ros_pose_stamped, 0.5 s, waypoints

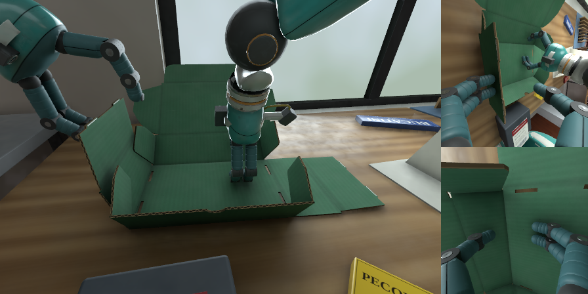R 536 -87 22, 35 -1 -94, -94 4 -34, 57, tips 0 -39 138, 12 35 138, -12 35 138. L 472 93 152, 10 -63 -77, -13 -77 62, 60, tips 0 39 138, 12 -38 138, -12 -38 139. Base. Head -7 29. Camera 197 -11 246, 86 -11 -49, -13 -99 0
right_pose: {position: {x: 0.5361, y: -0.0869, z: 0.0215}, orientation: {x: -0.683, y: 0.709, z: -0.124, w: 0.124}}
right_gripper: {position: 0.0572}
right_thumb: {thumb_x: 0.0000, thumb_y: -0.0393, thumb_z: 0.1380}
right_index: {index_x: 0.0115, index_y: 0.0350, index_z: 0.1377}
right_middle: {middle_x: -0.0115, middle_y: 0.0349, middle_z: 0.1379}
left_pose: {position: {x: 0.4716, y: 0.0935, z: 0.1517}, orientation: {x: 0.939, y: -0.046, z: 0.070, w: 0.334}}
left_gripper: {position: 0.0605}
left_thumb: {thumb_x: 0.0000, thumb_y: 0.0393, thumb_z: 0.1376}
left_index: {index_x: 0.0115, index_y: -0.0383, index_z: 0.1383}
left_middle: {middle_x: -0.0115, middle_y: -0.0383, middle_z: 0.1388}
base: {forward: 0.0000, left: 0.0000, turn_left: 0.000}
head: {pan: -0.125, tilt: 0.513}

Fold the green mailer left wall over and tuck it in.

right_pose: {position: {x: 0.5354, y: -0.0868, z: 0.0141}, orientation: {x: -0.682, y: 0.710, z: -0.125, w: 0.125}}
right_gripper: {position: 0.0698}
right_thumb: {thumb_x: 0.0000, thumb_y: -0.0391, thumb_z: 0.1374}
right_index: {index_x: 0.0115, index_y: 0.0473, index_z: 0.1408}
right_middle: {middle_x: -0.0115, middle_y: 0.0483, middle_z: 0.1401}
left_pose: {position: {x: 0.4712, y: 0.0739, z: 0.1508}, orientation: {x: 0.941, y: -0.045, z: 0.073, w: 0.329}}
left_gripper: {position: 0.0600}
left_thumb: {thumb_x: 0.0000, thumb_y: 0.0392, thumb_z: 0.1376}
left_index: {index_x: 0.0115, index_y: -0.0375, index_z: 0.1381}
left_middle: {middle_x: -0.0115, middle_y: -0.0386, middle_z: 0.1389}
